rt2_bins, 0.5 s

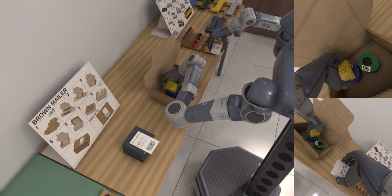R 415 -230 199, 0 0 -100, 97 25 0, 45, tips 15 15 125, 21 75 125, 4 75 125, -13 75 121, -27 72 109. L 526 40 75, 0 13 -99, -100 -1 -1, 65, tips 16 -9 124, 21 -89 126, 4 -89 126, -12 -84 121, -28 -86 109. Base. Camera 46 921 1063, 40 -54 -74, -81 -58 -2

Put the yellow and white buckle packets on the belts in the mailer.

0 128 128 128 128 128 128 173 128 128 128 128 128 128 128 128 128 128 128 128 128 128 128 128 128 110 128 128 128 121 128 128 128 128 128 128 128 128 128 128 128 128 128 128 128 128 128 128
